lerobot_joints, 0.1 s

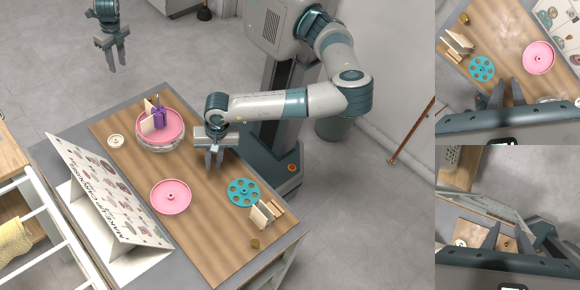R joints 105 42 -106 98 -80 83 -51, 627 -249 141, 0 0 -100, -96 -26 0, 40. L joints 118 47 -124 99 106 -74 100, 617 327 144, 0 0 -100, 83 -56 0, 20. Torso joints 722. Base. Camera 1101 863 1175, -42 -45 -79, -78 62 6
{"right_j1.pos": 105.4, "right_j2.pos": 41.7, "right_j3.pos": -106.1, "right_j4.pos": 98.4, "right_j5.pos": -79.7, "right_j6.pos": 82.9, "right_j7.pos": -51.0, "right_grip.pos": 31, "left_j1.pos": 117.5, "left_j2.pos": 47.0, "left_j3.pos": -124.0, "left_j4.pos": 99.3, "left_j5.pos": 106.4, "left_j6.pos": -74.3, "left_j7.pos": 100.4, "left_grip.pos": 16, "t1.pos": 721.9, "forward.pos": 0.0, "left.pos": 0.0, "turn_left.pos": 0.0}

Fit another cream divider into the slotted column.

{"right_j1.pos": 105.4, "right_j2.pos": 41.7, "right_j3.pos": -106.1, "right_j4.pos": 98.4, "right_j5.pos": -79.7, "right_j6.pos": 82.9, "right_j7.pos": -51.0, "right_grip.pos": 31, "left_j1.pos": 117.8, "left_j2.pos": 55.2, "left_j3.pos": -123.9, "left_j4.pos": 100.6, "left_j5.pos": 103.4, "left_j6.pos": -76.8, "left_j7.pos": 106.2, "left_grip.pos": 16, "t1.pos": 721.7, "forward.pos": 0.0, "left.pos": 0.0, "turn_left.pos": 0.0}
